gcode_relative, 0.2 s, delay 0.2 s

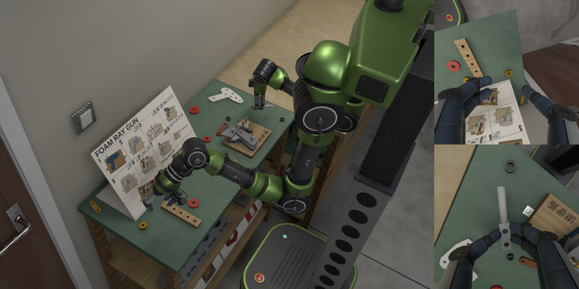R 445 -235 77, -3 3 -100, -61 79 4, 12, tips 0 -17 145, 12 12 146, -12 12 146. L 423 458 178, 23 11 -97, 32 93 18, 49, tips 0 34 145, 12 -32 146, -12 -32 147. Base. Camera -116 1025 1281, 35 -59 -73, -84 -54 3

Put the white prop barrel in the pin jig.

T1 G91 G1 X-1.3 Y30.3 Z-0.3 A-0.1 B0.3 C16.6 S0.0
T2 G91 G1 X0.0 Y0.0 Z0.0 A0.0 B0.0 C0.0 S49.1
